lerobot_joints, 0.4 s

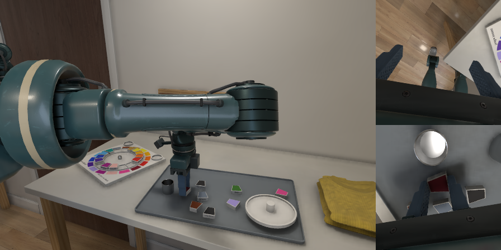R joints 78 97 -100 122 -101 71 -45, 292 -428 29, -1 0 -100, 95 -30 -1, 30. L joints 103 35 -92 89 -79 95 -126, 499 161 221, 0 0 -100, 0 -100 0, 110. Torso joints 393. Base. Camera -356 -425 450, 95 -2 -32, -3 -100 -2
{"right_j1.pos": 78.5, "right_j2.pos": 96.8, "right_j3.pos": -100.1, "right_j4.pos": 122.3, "right_j5.pos": -100.5, "right_j6.pos": 71.5, "right_j7.pos": -45.4, "right_grip.pos": 28, "left_j1.pos": 103.3, "left_j2.pos": 35.2, "left_j3.pos": -92.5, "left_j4.pos": 89.1, "left_j5.pos": -79.3, "left_j6.pos": 95.3, "left_j7.pos": -125.8, "left_grip.pos": 100, "t1.pos": 392.9, "forward.pos": 0.0, "left.pos": 0.0, "turn_left.pos": 0.0}

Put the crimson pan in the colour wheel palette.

{"right_j1.pos": 81.1, "right_j2.pos": 96.2, "right_j3.pos": -94.8, "right_j4.pos": 124.2, "right_j5.pos": -96.9, "right_j6.pos": 78.2, "right_j7.pos": -36.7, "right_grip.pos": 25, "left_j1.pos": 103.2, "left_j2.pos": 35.2, "left_j3.pos": -92.5, "left_j4.pos": 89.0, "left_j5.pos": -79.3, "left_j6.pos": 95.3, "left_j7.pos": -125.9, "left_grip.pos": 100, "t1.pos": 392.9, "forward.pos": -0.1, "left.pos": 0.0, "turn_left.pos": 0.0}
